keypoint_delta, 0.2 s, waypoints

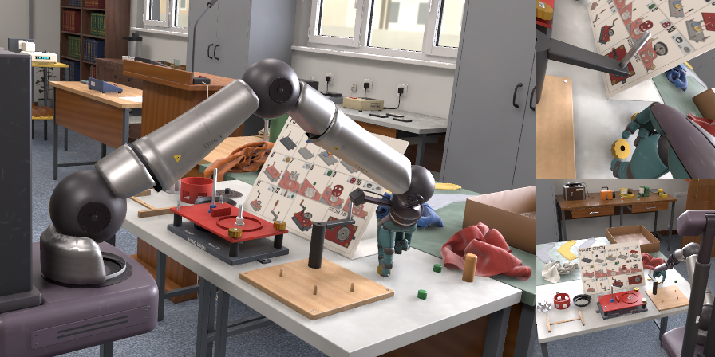R 286 480 1304, 0 100 0, 2 0 100, 19, tips 15 22 125, 15 69 126, 7 43 74, -10 40 66, -21 39 59. Base. Camera 489, 2 23 97, 100 -8 0

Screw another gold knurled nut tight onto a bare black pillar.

R501503499499501508499501493t500505500i500493500m500500500r500500500l500500500 B500500500
